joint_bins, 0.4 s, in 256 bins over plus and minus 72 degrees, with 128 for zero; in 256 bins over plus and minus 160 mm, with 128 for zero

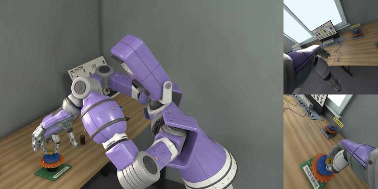R joints 137 39 -114 108 59 -65 85, 576 -118 108, 0 1 -100, 100 -9 0, 20, tips 14 29 124, 25 63 126, 6 65 125, -10 43 56. L joints 136 67 -56 108 86 -105 38, 464 308 377, 0 0 -100, -100 0 0, 96, tips 15 12 123, 21 -106 124, 4 -106 125, -13 -107 122. Torso joints 357. Base. Camera 267 1314 933, -7 -93 -36, -100 7 1

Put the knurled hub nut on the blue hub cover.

123 103 133 104 147 82 190 14 128 128 128 128 128 128 128 128 128 128 128 128 128 128 128 128 128 128 128 255 128 128 128 128 128 128 128 128 128 128 128 128 127 128 128 128
